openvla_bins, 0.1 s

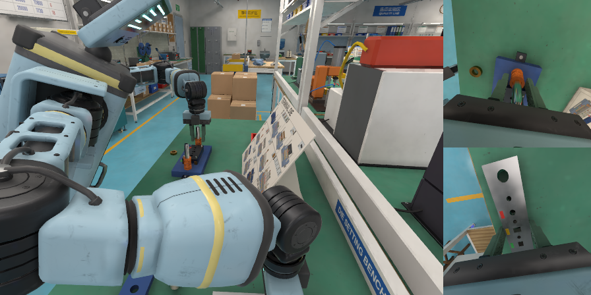R 92 287 413, 0 90 43, 4 -43 90, 50. L -102 -39 1001, 0 91 41, 99 5 -10, 36. Base. Camera 449, 0 -91 -42

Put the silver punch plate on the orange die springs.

128 122 126 126 129 126 89 128 123 126 128 128 128 83 128 128 128
